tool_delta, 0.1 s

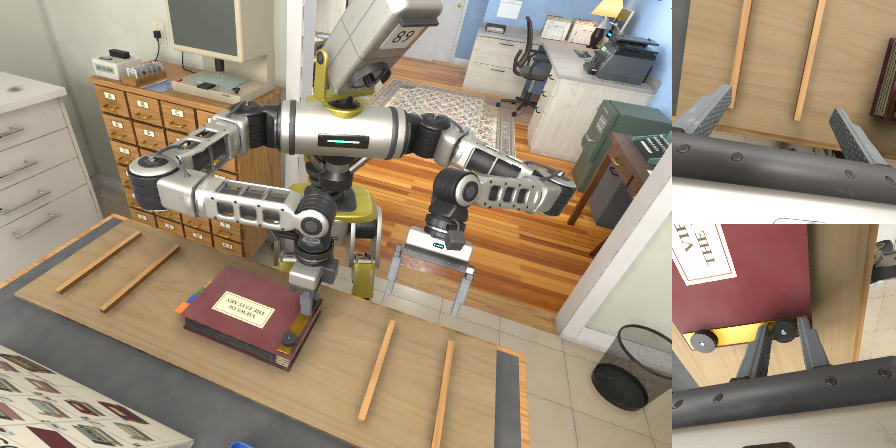R -1 559 499, 0 100 0, 29 0 96, 31. L 202 498 468, -16 90 -41, -93 0 36, 110. Base. Camera 626, 5 59 80, 100 -9 0

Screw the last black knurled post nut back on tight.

R500500500500500448500 L500500500 B500500500
